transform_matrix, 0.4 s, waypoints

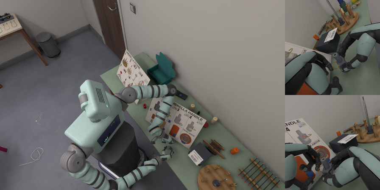R 401 194 83, -27 89 -36, 96 29 -1, 21, tips 13 22 104, 17 54 105, 3 55 105. L 374 220 83, 6 -6 -100, -92 -40 -3, 10, tips 14 -24 91, 15 -56 92, 5 -37 62. Base. Camera 494 -172 1382, -33 42 -84, 83 55 -5
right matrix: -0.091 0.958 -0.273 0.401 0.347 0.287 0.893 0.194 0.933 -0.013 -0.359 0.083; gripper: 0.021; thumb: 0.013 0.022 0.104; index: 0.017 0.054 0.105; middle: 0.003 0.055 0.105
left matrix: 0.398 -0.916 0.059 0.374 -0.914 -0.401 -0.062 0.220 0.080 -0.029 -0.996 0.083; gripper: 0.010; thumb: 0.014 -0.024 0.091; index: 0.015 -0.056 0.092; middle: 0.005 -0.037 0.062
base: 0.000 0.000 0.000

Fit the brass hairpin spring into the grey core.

right matrix: -0.091 0.955 -0.282 0.400 0.337 0.296 0.894 0.195 0.937 -0.013 -0.349 0.084; gripper: 0.007; thumb: 0.014 0.040 0.098; index: 0.017 0.041 0.100; middle: 0.004 0.050 0.103
left matrix: 0.398 -0.916 0.059 0.376 -0.914 -0.401 -0.062 0.216 0.081 -0.029 -0.996 0.083; thumb: 0.015 -0.024 0.091; index: 0.015 -0.055 0.092
